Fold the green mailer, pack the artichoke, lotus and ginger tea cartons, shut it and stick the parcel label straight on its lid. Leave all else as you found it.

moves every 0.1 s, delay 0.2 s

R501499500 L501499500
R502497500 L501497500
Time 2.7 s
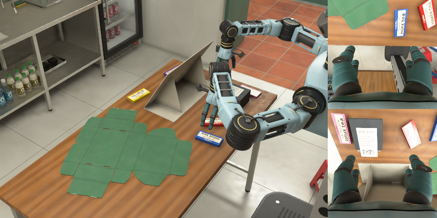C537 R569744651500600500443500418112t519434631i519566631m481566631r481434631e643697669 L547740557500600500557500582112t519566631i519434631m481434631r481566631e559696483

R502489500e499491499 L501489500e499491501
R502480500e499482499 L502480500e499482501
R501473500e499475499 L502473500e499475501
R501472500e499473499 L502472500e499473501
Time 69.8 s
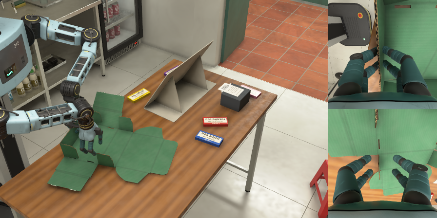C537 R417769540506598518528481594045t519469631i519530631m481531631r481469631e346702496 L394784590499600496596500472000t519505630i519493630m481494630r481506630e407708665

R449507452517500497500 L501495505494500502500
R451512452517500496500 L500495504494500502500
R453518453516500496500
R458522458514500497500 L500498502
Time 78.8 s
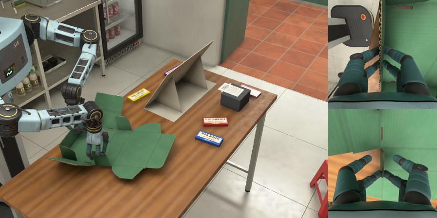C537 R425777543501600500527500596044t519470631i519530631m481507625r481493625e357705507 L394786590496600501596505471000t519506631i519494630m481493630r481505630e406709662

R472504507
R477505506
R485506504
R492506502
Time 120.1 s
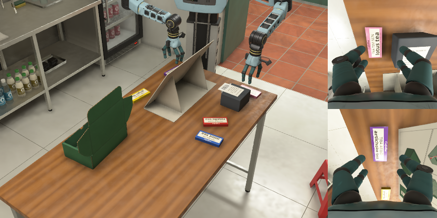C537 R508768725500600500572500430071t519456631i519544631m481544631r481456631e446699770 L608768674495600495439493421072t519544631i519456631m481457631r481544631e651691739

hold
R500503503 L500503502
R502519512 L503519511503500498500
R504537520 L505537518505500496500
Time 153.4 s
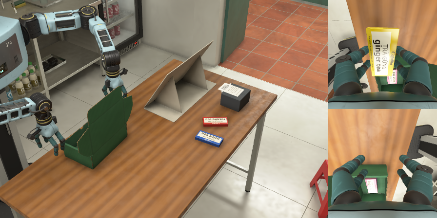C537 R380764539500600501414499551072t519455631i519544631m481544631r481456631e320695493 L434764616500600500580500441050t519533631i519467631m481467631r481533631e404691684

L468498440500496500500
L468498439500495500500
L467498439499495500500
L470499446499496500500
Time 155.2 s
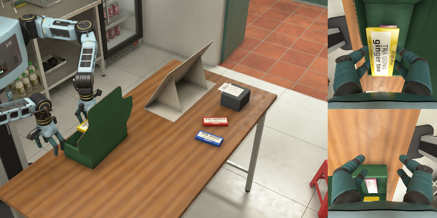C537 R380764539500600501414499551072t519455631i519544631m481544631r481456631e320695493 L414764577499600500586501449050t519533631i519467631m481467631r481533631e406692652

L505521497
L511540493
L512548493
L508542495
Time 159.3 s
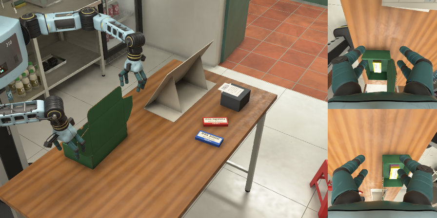C537 R408747517509598515414500551072t519455631i519544631m481544631r481456631e327691496 L461746619490598486586502449072t519544630i519456631m481456631r481544631e406689675

hold
hold
hold
hold
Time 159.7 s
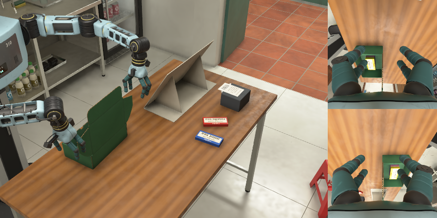C537 R407747517509598516414500551072t519455631i519544631m481544631r481456631e326691496 L464746611490598485586501449072t519544630i519456631m481456631r481544631e407690666

L498499500500500500500
hold
R501500504t500512500i500488500m500488500r500512500 L496500497t500487500i500512500m500512500r500487500
R505501510 L493501491
R509502516500499500500t500512500i500488500m500488500r500512500 L490502486t500487500i500512500m500512500r500488500
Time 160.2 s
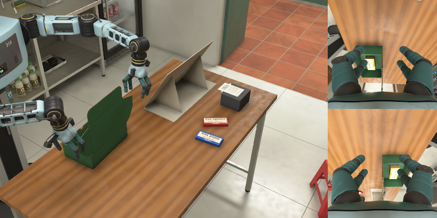C537 R408747517509598516414499551072t519456631i519544631m481544631r481456631e327691496 L464746611490598485586500449072t519544631i519456631m481456631r481544631e407690666

R511502519t500512500i500488500m500488500r500512500 L489503483500499500500t500488500i500512500m500512500r500488500
R511503520t500512500i500488500m500488500r500512500 L488503482t500488500i500512500m500512500r500488500
R511503519t500511500i500488500m500488500r500512500 L488503481t500490500i500512500m500512500r500488500
R511503519t500504500i500493499m500494499r500506499 L488503481t500493498i500512497m500512497r500488497
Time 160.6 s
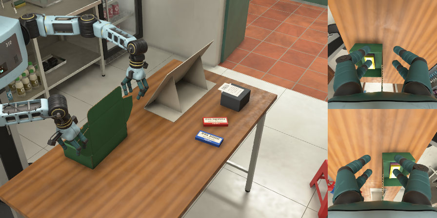C537 R411747522508598516414499551041t519472631i519529631m481530631r481470631e331692499 L461747606491598485586500450040t519527631i519471631m481470631r481529631e407690664

R511502519t500513496i500479493m500479493r500521493 L488503482t500498500i500504500m500504500r500496500
R508502516t500504499i500493498m500493498r500507498 L489502485t500492498i500513496m500513496r500488496
R504501510t500513495i500481492m500481493r500519493 Lt500484494i500524489m500525489r500476489e499497491
R501500504t500496502i500507503m500507503r500493503 Lt500498500i500505499m500505499r500496499
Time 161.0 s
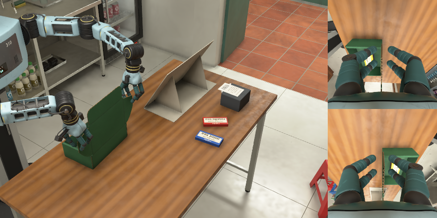C537 R415749528508598516414499551014t519484629i519514629m481515629r481485629e336692503 L457749599491598485587501450021t519519630i519481630m481481630r481518630e407691661

Lt500507503i500491504m500491504r500509504
Ri500513505m500512505r500488505 Lt500511504i500485506m500486505r500513505
Ri500507502m500506502r500494502 Lt500506502
Ri500503501 Li500496501m500496501r500504501
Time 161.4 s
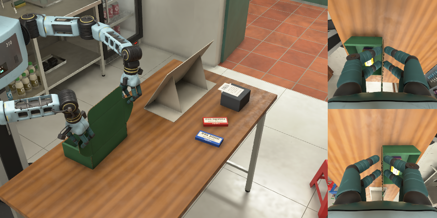C537 R416749530508598516414499551016t519483630i519515630m481516630r481484630e337692503 L456749598491598485587501450012t519516630i519487629m481487629r481513629e407690661

Rt500504500i500495500m500495500r500505500 Lt500495500i500506500m500505500r500495500
L498499501500499500500i500506500r500495500
R498499501500501500500t500505500i500494500r500505500 L498499501500498500500t500495500i500506500r500495500
R498499501500502500500t500504500i500495500m500495500r500505500 Lt500495500i500506500m500505500r500495500
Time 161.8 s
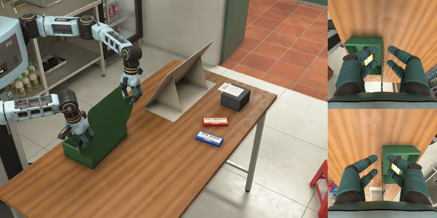C537 R416749530508598516414499551018t519483631i519518631m481518631r481483631e337692503 L456749598491598485587501450018t519517631i519483631m481482631r481518631e407690661

R498499501500503500500t500504500i500495500m500495500r500505500 L498500501500498500500t500495500i500506500m500505500r500495500
R498500501500504500500t500504500i500495500m500495500r500505500 L498500501500498500500t500495500i500506500m500505500r500495500
R497500501500505500500t500505500i500495500m500495500r500505500 L497500501500496500500t500495500i500506500m500505500r500495500
R496500502500507500500t500505500i500495500m500495500r500505500e500496499 L496499502500493500500t500495500i500506500m500505500r500495500
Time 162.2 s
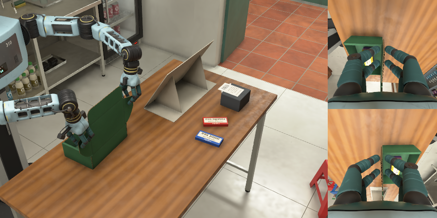C537 R416749530509598516415499553007t519489631i519511631m481512631r481488631e336692503 L456749598491598484588501452005t519511631i519490632m481488631r481512631e407690661

R495499503500511500500t500505500i500495500m500497500r500505500 L495499502500490500500t499500500m500505500r500495500
R494499505500516500500t500505498i500491496m500490496r500509496 L493499502500485500500t500494497i500509495m500509496r500492496
R494499506500519500500t500516491i500475484m500474484r500524485 L491499502500481500500t500483490i500525484m500525485r500477486e500494511
R493499507500522500500t499526482i500463469m500461469r500536470 L490499503500478500500t500472482i500536470m500537470r500465472
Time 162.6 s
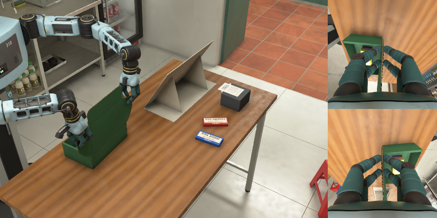C537 R415749531510598514421499561000t519492632i519508632m481509632r481493632e335691502 L455749598492598484592501460000t518510632i519493632m481491632r481508632e407690664

R493499507500523500500t499528480i500462467m500460466r500537468 L489499503500477500500t500470479i500539466m500540466r500462468
R493499508500524500500t500527481i500463468 L489499502500476500500t500471481i500538467m500539467r500463469
R494499509500524500500m500461467r500536469 L490499501500476500500
R495499509500524500500t500526482 L490499500500476500500
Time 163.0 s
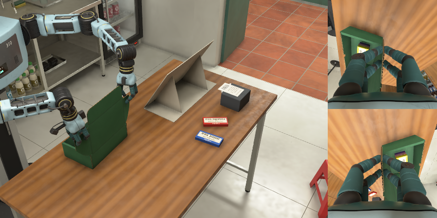C537 R413749533514598511440500580000t518493630i519505630m481507631r481495630e333690500 L452749599497598483599500486000t519508630i519496630m481493631r481506630e407687670

R496499509500524500500 L490499499500476501500
R496499509500524500500 L490499498500476501500
R497499510500524500500 L490499498500476500500
R497499510500524500500e505496504 L489499497500476500500
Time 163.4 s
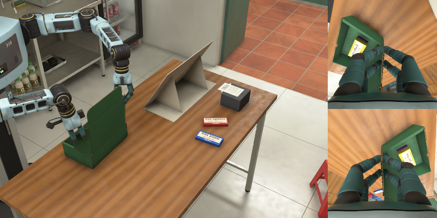C537 R411749535516598506465500594000t519493630i519505630m481507631r481495630e332690500 L450749599502598483599501515000t519508630i519496631m481493631r481506630e406686673

R498499510500524500500e508495506 L490499496500477500500
R499499510500524500500 L490499495500477500500
R500499511500524500500 L491499495500477500500
R500499511500524500500 L491499495500476500500
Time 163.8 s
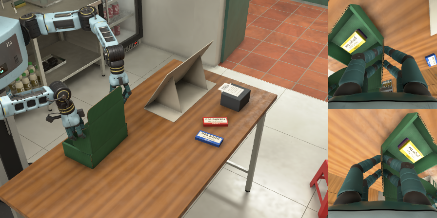C537 R411749538518598501494500600000t519493630i519505630m481507630r481495630e334689501 L447749598507599484590500543000t519508630i519496631m481494631r481506630e406685674

R501499511500523500500 L490499494499476500500
R501499511500523499500 L490499494499476500500
R501499511500523499500 L490499493499477499500
R502499512500524498500 L491499492499477499500
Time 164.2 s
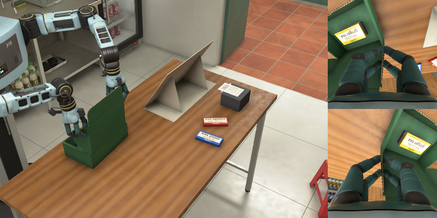C537 R411749542517598496523500597000t519493630i519505630m481507630r481495630e337688504 L444749597511598487574500568000t519508630i519496631m481494631r481506630e406684673

R502500512499523497500 L490500492498478498500
R498502513497519494500e506497506 L488502495496481495500
R493504513495514490500e503496503 L486504499494486491500
R487507514492508486500 L482507505491492486500
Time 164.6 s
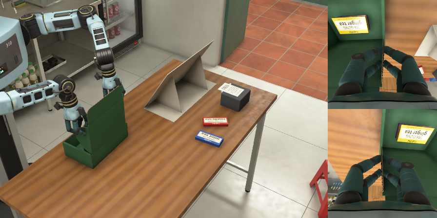C537 R412749545517598490550500587000t519493630i519505630m481506630r481494630e340688506 L441749594516598489552501586000t519508630i519496631m481494630r481506630e406683672

R483510514490503482500 L480510509489497482500e495499527
R480513513489499481500 L479512511488501480500
R480515511488497480500 L480514511489503480500e494513529
R481516508487494482500 L483515511490506480500e493525531
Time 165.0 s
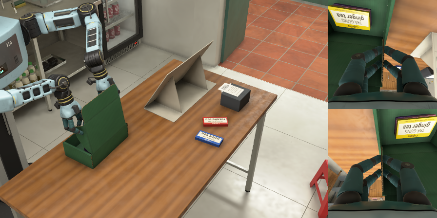C537 R408752549533592478559498581000t519493630i519505630m481506630r481494630e338688505 L436752596535592482542502591000t519508630i519496631m481494630r481506630e404682681

R482516505487492484500 L486515512492509481500e492531529
R486512503490492489500e500506499 L490510509495508485500e492526523
R491507502494495494500 L494506506498505491500e495515513
R496503501497498498500 L497502502499502496500e498506504
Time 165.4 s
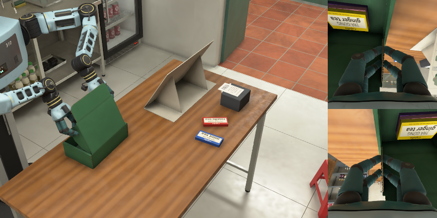C537 R402757551553579468553499585000t519493630i519505630m481506630r481494630e338690505 L431757600553579469549502587000t519508630i519496631m481494630r481506630e402691691

hold
hold
hold
hold
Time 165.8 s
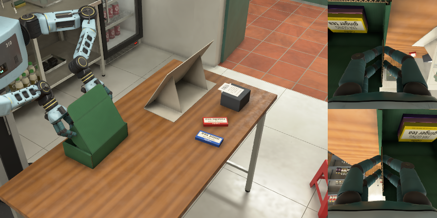C537 R401758551556576467550500586000t519493630i519505630m481506630r481494630e338690505 L430758601556576466552500586000t519508630i519496631m481494630r481506630e401693692

hold
hold
L499498499
hold
hold
R499500500
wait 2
L498498500t500485492i500522487m500522486r500478487e499506502
L497497501t500499500i500499500m500501500r500501500
L494495502t500502500i500498500m500498500r500502500
L491491505t500504500i500496500m500496500r500504500e496506507
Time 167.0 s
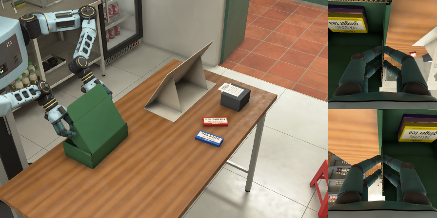C537 R401758551556576467550500586000t519493630i519505630m481506630r481494630e338690505 L430758601556576466552500586000t519508630i519495631m481494631r481506630e401694693

L481481511t500510500i500487500m500489500r500510500e492506515
Ri500464470 L473473518t500524499i500475499m500476499r500524499e488502522
L482476523502500499500t500537498i500466500m500468500r500536499
L498485527505500498500t500539499i500462500m500462500r500539500
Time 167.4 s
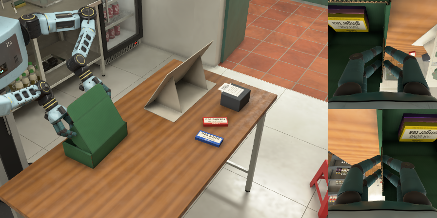C537 R401758551556576467550500587000t519493630i519505630m481506630r481494630e338690505 L426753603556576466552500586012t519516631i519487631m481487631r481514631e398695698

R498501500499500499500 L516491536506503499500t500534500i500463500m500464500r500535500
R498502500499500498500 L527490544507507500500t500519501i500472500m500472500r500526500
R496504501497500496500 L528485543507512502500t500510500i500483499m500483499
R495507502496500494500 L525479534508515502500
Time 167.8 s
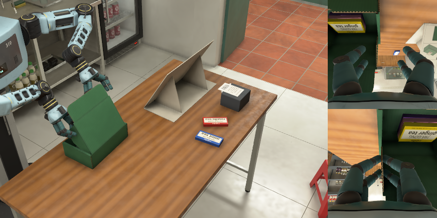C537 R401758551557575467550501587000t519493630i519505630m481506630r481494630e338691505 L426748614556577469554495584099t519561631i519446632m481446632r481555632e391693709

R494509502495500492500 L519472518509517503500t500501500
R493510502495500491500 L514467505510519503500
R493512502494500490500 L510464496510520503500
R493512502494500490500 L507464491510521503500
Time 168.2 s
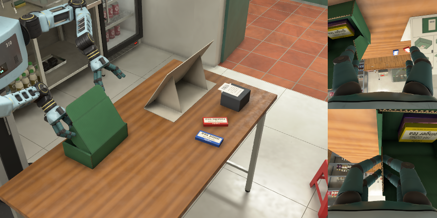C537 R399760552562569463550501586000t519493629i519505630m481506630r481494630e340693507 L435740625547582467568489572112t519566631i519434631m481435631r481566631e385690715

R493513502494500490500 L503467487510522503500e515483483
R494512502494499491500 L499472484511522503500e518484478
R495509502496499494500 L495479479511521503500e519485476
L490485475511521503500
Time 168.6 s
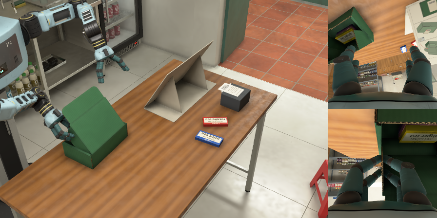C537 R398764553570559459551501586000t519494629i519506630m481506630r481494630e343698510 L437729622535587466585485550112t519566631i519434631m481434631r481566631e389685710

R498502500499500499500t500525483i499463468 L486490471510521503500
L482494468510521503500
L481498466510521503500
L481500465510521503500
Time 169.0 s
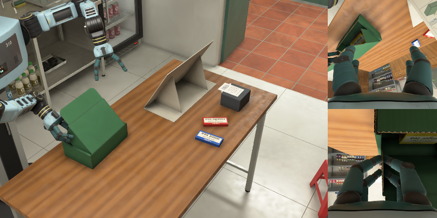C537 R397765554572555458550500586000t519494629i519506630m481506630r481494630e344699511 L434724614523593471596484524112t519566631i519434631m481434631r481566631e396681700

L482502465510521503500
L484504464510521503500
L486506464510521503500
R499501499 L488508463510521503500
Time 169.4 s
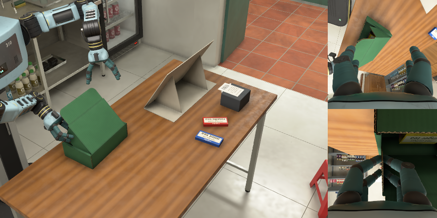C537 R397765554572555458550500586000t519494629i519506630m481506630r481494630e344699511 L427724602513597478599486497112t519566631i519434631m481434631r481566631e403679685

L490510463510521503500
L492512463510521503500
L493513464510520502500
L493514466509518502500
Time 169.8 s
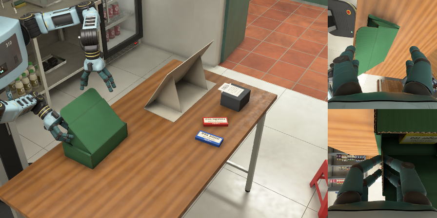C537 R397765554572555458550500586000t519494629i519506630m481506630r481494630e344699511 L424727589504599489595493470112t519566631i519434631m481434631r481566631e406678667

L496518474506513501500
L499522484503508501500
L501519493501504500500
L501512498
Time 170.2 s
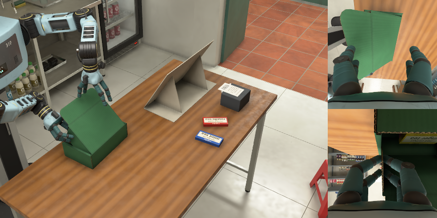C537 R397765554572555458550500586000t519494629i519506630m481506630r481494630e344699511 L422733578499600499587500451112t519566631i519434631m481434631r481566631e405681652

hold
Rt500525484i499463469m499462467r499538468 L499501500
hold
hold
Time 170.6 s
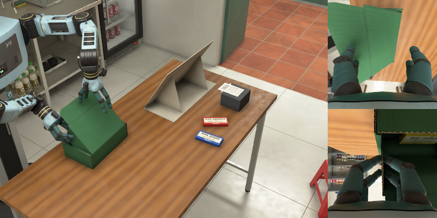C537 R397765554572555458550500586000t519494629i519506630m481506630r481494630e344699511 L422737577499600500586501449112t519566631i519434631m481434631r481566631e405682651

hold
R498500500t500519489i499470479m499469477r499531478
R497499501t500507497i500489494m500488494r500512494
R494498502t500499500i500501500m500501500r500499500
R489495505t500497500i500503500m500503500r500497500
R477487513t500495500i500504500m500505500r500495500e504497504
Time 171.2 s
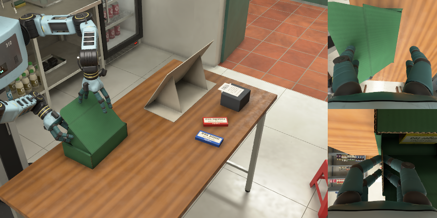C537 R397765554572555458550501586000t519493630i519507630m481507631r481493630e344699511 L422737577499600500586501449112t519566631i519434631m481434631r481566631e405682651

R466481519t500483501i500516500m500516500r500483500e506498507
R467484510497504501500t500485501i500518500r500483500e506500507
R475490495495508503500t500490501i500513500m500511500r500488500
R479495481492514504500i500505500m500505500
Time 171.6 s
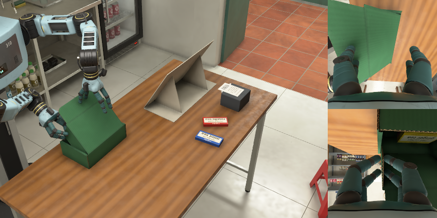C537 R388761558572555458550501587017t519482631i519516631m481516631r481484631e345699513 L422737576499600500586501449112t519566631i519434631m481434631r481566631e405682651

R478496472491517506500
R481497468494515508500 Li500499499
R488498466499511509500e483491480 L499500501
R499499465506506511500 L497502502500500499500e500499500
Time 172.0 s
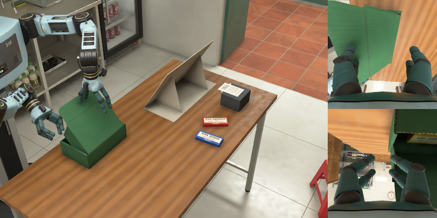C537 R380759551561554443562511577032t519476631i519524631m481524631r481475631e344700511 L422737577499600500586501449112t519566631i519434631m481434631r481566631e405682651

R509499465512501513500 L494504503e500498503
R517499468516497514500 L488511506499499498500
R522499472518495513500 L482518509498499497500
R525499477519495513500 L478524512497499496500i500499500
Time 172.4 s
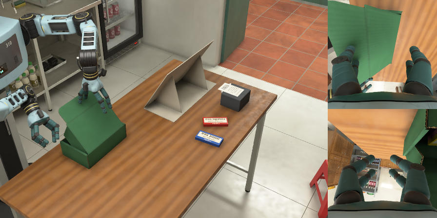C537 R381759539549567444565515575031t519476631i519524631m481524631r481475631e332693500 L422738577500600500586500449112t519566631i519434631m481434631r481566631e405681653

R528499481519495513500 L476529514497499495500
R530499484519495513500 L477533514496500495500
R531500485520495513500 L479535513496500495500
R531500485520495512500 L482537511496500494500
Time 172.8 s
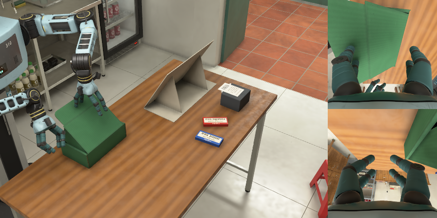C537 R389760531539585464558508581031t519476631i519524631m481524631r481475631e322690494 L414747581506600497586494450112t519566631i519433631m481434631r481566631e406684659

R531500486519495512500 L484537509496500494500
R533501491517495511500 L487534507497500495500
R536502498515496509500 L490527505497500496500i500500501
R540504508511497507500e536506522 L494517504498500497500
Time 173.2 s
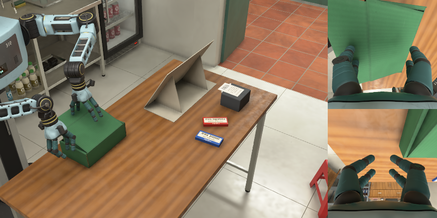C537 R400760526525596487553497584031t519476631i519524631m481524631r481475631e324690495 L408760584513599492585485450112t519566631i519434631m481434631r481566631e407689663

R542506517508497505500e542507529 L497508503
R546507527505498503500
R549508534 Li500500499
R551509540
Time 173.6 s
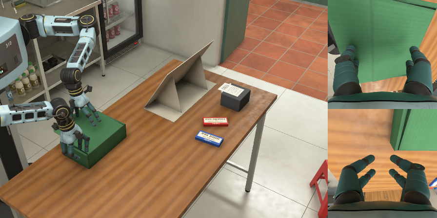C537 R415762529516599502551490586031t519476631i519524631m481524631r481475631e337693504 L407766585516598490585481451112t519566631i519434632m481434631r481566631e407691664

R550510541
R541508536499500499500
R530506528
R516503516
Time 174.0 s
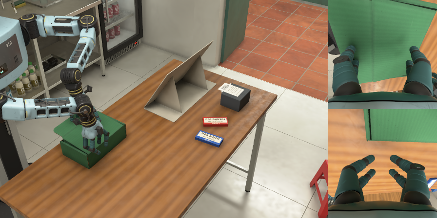C537 R433765542515599504550489586031t519476631i519524631m481524631r481475631e353698524 L407766585516598490585481451112t519566631i519434631m481434631r481566631e407691664

hold
R500500502
Li500499500
hold
